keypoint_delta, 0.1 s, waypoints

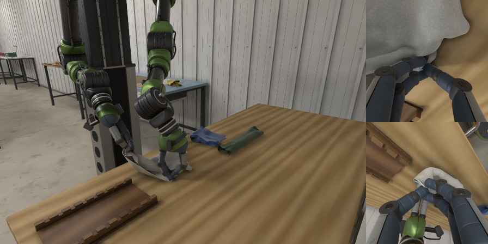R -179 319 658, 44 89 -8, -11 14 98, 0, tips 0 -7 145, 12 5 148, -12 -1 145. L -38 402 631, -5 100 1, 96 5 -28, 0, tips 0 2 144, 12 -11 145, -12 -2 146. Base. Camera 1279, 0 34 94, 100 1 0

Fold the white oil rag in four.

R500500500501499499501499499t500515492i500485493m500491496 L501497501505501498496501500t500487493i500506497m500513494 B500500500
